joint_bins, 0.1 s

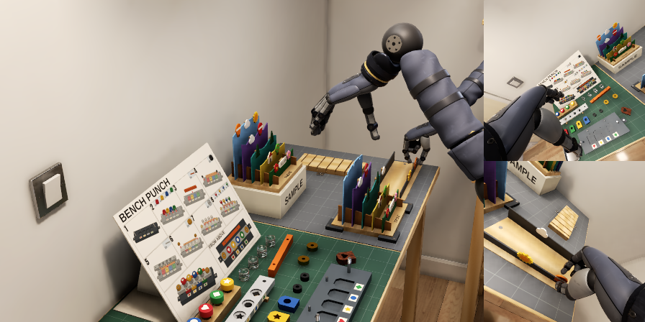R joints 38 68 -86 124 6 -56 85, 396 -260 47, 0 0 -100, 100 1 0, 8, tips 15 31 125, 16 63 125, 6 44 75, -10 40 66, -21 39 59. L joints 3 73 39 118 79 -100 17, 404 459 432, 0 0 -100, -100 0 0, 96, tips 15 12 123, 21 -106 124, 4 -106 125, -13 -107 122, -28 -104 102. Torso joints 812. Base. Camera 50 1599 929, 42 -80 -43, -89 -45 -4

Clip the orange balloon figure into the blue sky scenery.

126 127 128 125 126 130 129 0 128 128 127 128 127 128 128 128 128 128 128 128 128 128 128 128 128 128 128 128 128 128 255 128 128 128 128 128 128 128 128 128 128 128 128 128 128 128 128 128 128 128
